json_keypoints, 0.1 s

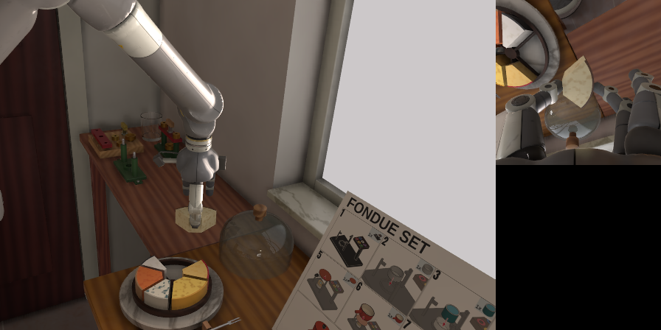R 541 -223 1017, 3 2 -100, 70 71 4, 53, tips 0 -39 176, 30 97 175, 0 37 178, -30 99 174. Camera -80 -904 1591, 69 58 -43, 68 -73 8
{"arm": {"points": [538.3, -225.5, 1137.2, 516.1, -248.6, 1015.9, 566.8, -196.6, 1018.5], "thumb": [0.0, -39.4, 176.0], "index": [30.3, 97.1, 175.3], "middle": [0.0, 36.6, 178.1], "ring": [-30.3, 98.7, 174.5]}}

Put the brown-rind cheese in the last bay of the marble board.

{"arm": {"points": [482.8, -256.2, 1137.1, 463.8, -272.4, 1016.2, 506.8, -233.5, 1018.1], "thumb": [0.0, -33.9, 174.3], "index": [30.3, 96.0, 175.7], "middle": [0.0, 27.4, 175.7], "ring": [-30.3, 95.5, 176.2]}}
